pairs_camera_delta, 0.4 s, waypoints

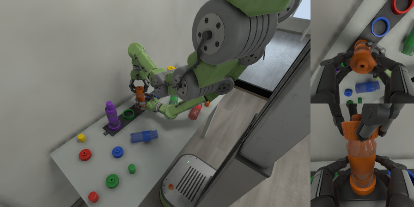R -99 -27 1021, -76 -31 58, 64 -51 57, 49, tips 18 -33 146, 18 33 146, -18 33 146, -18 -33 146. L -100 -88 965, -2 73 68, 100 2 1, 39, tips 19 28 145, 18 -27 146, -18 -27 145, -18 27 145. Base. Camera 1507, 2 -73 -69

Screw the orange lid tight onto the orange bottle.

R: position x=+0 y=+0 z=+0 rotation rx=+0.0 ry=-0.4 rz=+0.3 grip=-14 thumb thumb_x=+0 thumb_y=+27 thumb_z=-9 index index_x=+0 index_y=-39 index_z=-16 middle middle_x=+0 middle_y=-40 middle_z=-16 ring ring_x=+0 ring_y=+40 ring_z=-16 | L: position x=+0 y=+0 z=+0 rotation rx=-0.1 ry=+0.1 rz=+0.1 grip=+5 thumb thumb_x=+0 thumb_y=+3 thumb_z=-1 index index_x=+0 index_y=-2 index_z=+1 middle middle_x=+0 middle_y=-4 middle_z=+0 ring ring_x=+0 ring_y=+3 ring_z=+0 | base forward=+0 left=+0 turn_left=+0.0
